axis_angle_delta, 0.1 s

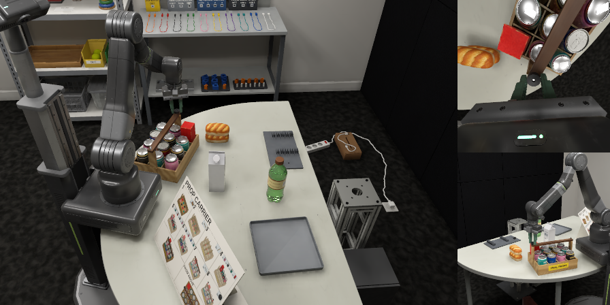R 116 494 189, 0 0 -100, -89 -45 0, 26. Base. Camera 649 -879 1184, -15 74 -65, 98 22 2

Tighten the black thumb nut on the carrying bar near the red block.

position: -0.1 -0.1 0.0; rotation: -0.26 0.11 -0.96 0.4; gripper: 4.0
base: 0.0 0.0 0.0
